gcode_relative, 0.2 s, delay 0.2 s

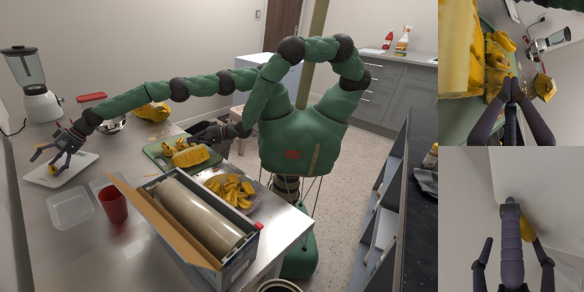R 427 -989 850, 61 -54 -57, -41 40 -82, 89. L 169 -507 850, 0 -96 -28, 0 -28 96, 2. Camera 1059 -299 1381, -85 -7 -53, -9 100 2

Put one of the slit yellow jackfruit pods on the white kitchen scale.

T1 G91 G1 X0.0 Y0.0 Z0.0 A0.0 B0.0 C0.0 S101.0
T2 G91 G1 X0.0 Y0.0 Z0.0 A0.0 B0.0 C0.0 S0.4
